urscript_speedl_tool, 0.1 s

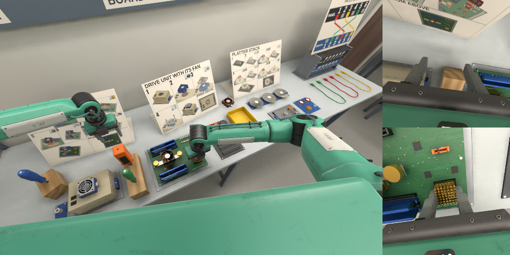R 29 693 313, 0 100 1, 90 -1 43, 35. L -371 583 368, -1 100 0, 90 1 43, 70. Base. Camera 1582, 0 81 59, 100 0 0

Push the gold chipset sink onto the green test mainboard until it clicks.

speedl(in_tool([-0.003, 0.004, 0.035, 0.00, 0.00, 0.00]), a=5) # right
rq_move(252) # right
speedl(in_tool([-0.006, 0.001, -0.004, 0.00, 0.00, 0.00]), a=5) # left
rq_move(93) # left
set_base([0.000, 0.000, 0.00])
